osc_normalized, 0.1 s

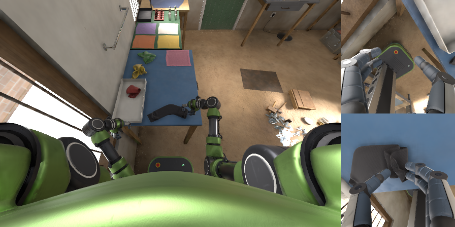R 502 -121 813, 12 31 -94, -34 -88 -33, 29, tips 0 -24 146, 12 22 146, -12 22 146. L 329 312 842, 0 0 -100, 71 -71 0, 65, tips 0 42 146, 12 -41 147, -12 -41 147. Base. Head 0 63. Camera 95 0 1575, 45 0 -89, 0 -100 0

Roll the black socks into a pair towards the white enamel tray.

[0.001, -0.001, -0.032, 0.000, 0.000, 0.000, 0.54, 0.000, 0.000, 0.000, 0.000, 0.000, 0.000, 0.000, 0.000, 0.000, 0.000, 0.000, 0.000, 0.000, 0.000, 0.000, -0.04, 0.000, 0.000, 0.000, 0.000, 0.000, 0.000, 0.000, 0.000, 0.000, 0.000, 0.000, 0.000, 0.000, 0.000]
